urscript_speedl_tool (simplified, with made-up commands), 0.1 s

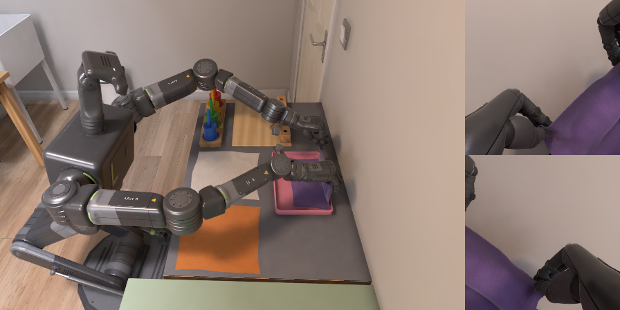R 295 783 725, 53 84 6, 84 -54 8, 0, tips 16 45 124, 22 53 127, 5 50 126, -12 46 122, -28 49 109. L 303 784 918, 51 85 -15, -81 53 24, 0, tips 14 -43 125, 25 -49 125, 7 -50 125, -10 -43 56, -22 -42 51. Base. Camera 891, -2 67 74, 100 4 0

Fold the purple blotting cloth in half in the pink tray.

right: speedl(in_tool([0.015, -0.052, -0.058, 0.23, 0.01, -0.01]), a=5)
right: rq_move(255)
right: set_thumb([0.000, 0.000, 0.000])
right: set_index([0.000, 0.000, 0.000])
right: set_middle([0.000, 0.000, 0.000])
right: set_ring([0.000, 0.000, 0.000])
right: set_little([0.000, 0.000, 0.000])
left: speedl(in_tool([0.019, 0.062, -0.055, -0.24, 0.01, -0.01]), a=5)
left: rq_move(255)
left: set_thumb([0.000, 0.000, 0.000])
left: set_index([0.000, 0.000, 0.000])
left: set_middle([0.000, 0.000, 0.000])
left: set_ring([0.000, 0.000, 0.000])
left: set_little([0.000, 0.000, 0.000])
set_base([0.000, 0.000, 0.00])
